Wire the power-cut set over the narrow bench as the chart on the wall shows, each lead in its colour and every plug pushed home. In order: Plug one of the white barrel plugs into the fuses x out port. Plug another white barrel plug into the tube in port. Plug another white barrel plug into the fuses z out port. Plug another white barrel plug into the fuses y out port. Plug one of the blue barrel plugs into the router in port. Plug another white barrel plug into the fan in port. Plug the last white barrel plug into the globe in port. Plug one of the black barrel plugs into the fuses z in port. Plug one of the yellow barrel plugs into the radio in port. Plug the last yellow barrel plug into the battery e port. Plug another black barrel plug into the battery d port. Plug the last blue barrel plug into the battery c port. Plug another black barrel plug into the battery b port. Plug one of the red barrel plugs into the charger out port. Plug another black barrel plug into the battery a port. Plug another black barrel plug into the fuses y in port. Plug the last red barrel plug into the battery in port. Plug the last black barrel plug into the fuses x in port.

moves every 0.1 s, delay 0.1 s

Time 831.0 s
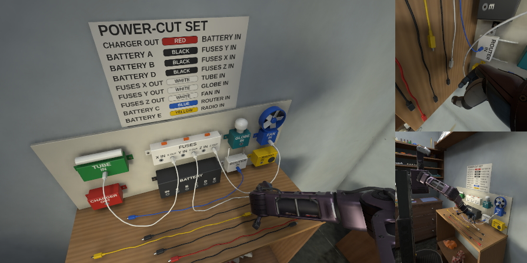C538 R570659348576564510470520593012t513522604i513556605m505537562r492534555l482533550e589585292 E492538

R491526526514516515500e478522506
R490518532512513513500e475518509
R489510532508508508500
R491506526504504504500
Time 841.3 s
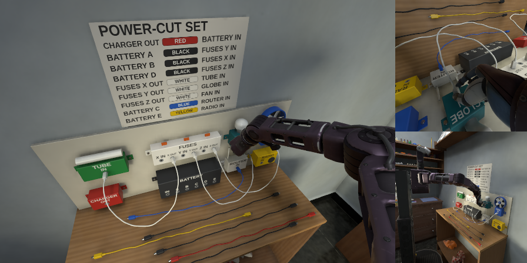C538 R545623383529556578433570475006t514527604i519553606m506538552r491536547l481535543e580556305 E492538

R498487472501504502500i496504500m500500505l501498503e518484488
R505487457503510505500t499497500i495501499m500500505r500499505l500499503e530483478
R512491448504516508500m500500505r500499504l500500502
R517495444505521511500t499500500i498500499m500499504r500500504l500500502
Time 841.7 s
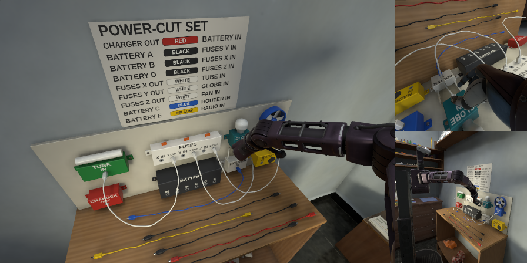C538 R549618365536556575424564489012t513522604i514557605m506537560r491534553l481533547e591551298 E492538

R519497447506523512500m500499504
R519498453506521511500i499500500r500500502l501500501
R517499459505518509500l501500501
R513499467503512506500l501500501
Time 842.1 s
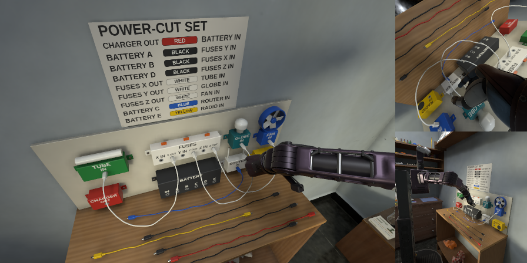C538 R556618349547556568416553513012t513522604i513557605m506537562r491534555l482533548e605556283 E492538

R510500476501508503500l500500501
R505500487l500500501
R501500496500501500500l500500501
hold
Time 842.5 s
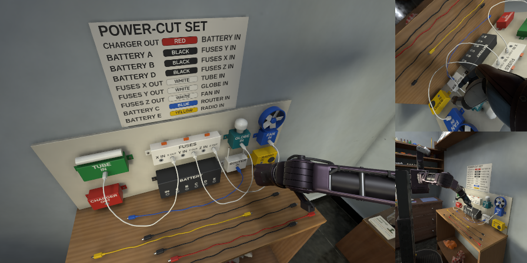C538 R559618343549557566416551519012t513522604i513557605m506537562r491534556l482533549e609557278 E492538

hold
hold
B501496500
B503486500
